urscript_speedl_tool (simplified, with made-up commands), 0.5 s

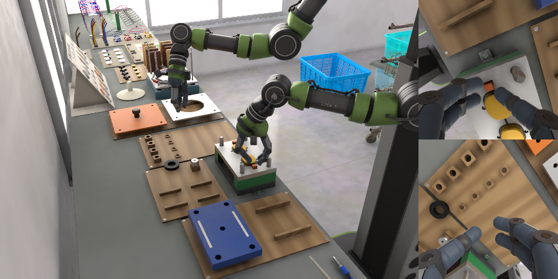R -121 571 1170, 0 100 0, 26 0 97, 15, tips 0 -17 146, 12 15 146, -12 16 146. L 118 629 915, 9 100 4, -99 9 14, 15, tips 0 16 146, 12 -15 146, -12 -16 147. Base. Camera 737, -1 52 85, 100 3 0

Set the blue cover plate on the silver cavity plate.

right: speedl(in_tool([0.000, 0.000, 0.000, 0.00, 0.00, 0.00]), a=5)
right: rq_move(129)
right: set_thumb([0.000, -0.039, 0.001])
right: set_index([0.000, 0.040, 0.000])
right: set_middle([0.000, 0.039, 0.000])
left: speedl(in_tool([0.038, 0.000, -0.039, 0.04, -0.50, -0.63]), a=5)
left: rq_move(129)
left: set_thumb([0.000, 0.041, 0.000])
left: set_index([0.000, -0.039, 0.000])
left: set_middle([0.000, -0.039, 0.000])
set_base([0.000, 0.000, 0.000])
